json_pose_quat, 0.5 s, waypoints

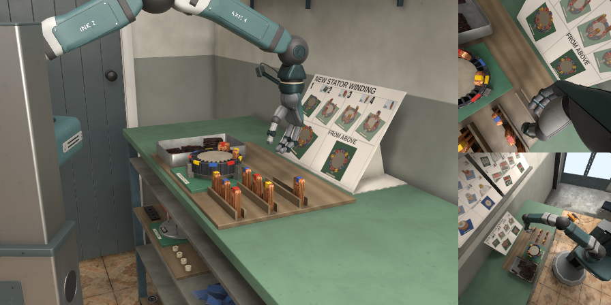R 253 -558 143, -38 47 -80, 50 -62 -60, 30, tips 15 25 124, 24 70 125, 6 69 125. Base. Camera -871 -470 462, 96 3 -29, 3 -100 -1
{"arm": {"position": [0.253, -0.558, 0.143], "rotation": [0.300, -0.895, -0.314, 0.105], "gripper": 0.030, "thumb": [0.015, 0.025, 0.124], "index": [0.024, 0.070, 0.125], "middle": [0.006, 0.069, 0.125]}, "base": [0.000, 0.000, 0.000]}

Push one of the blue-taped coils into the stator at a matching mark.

{"arm": {"position": [0.178, -0.611, 0.128], "rotation": [0.310, -0.924, -0.212, 0.072], "gripper": 0.029, "thumb": [0.016, 0.025, 0.124]}}
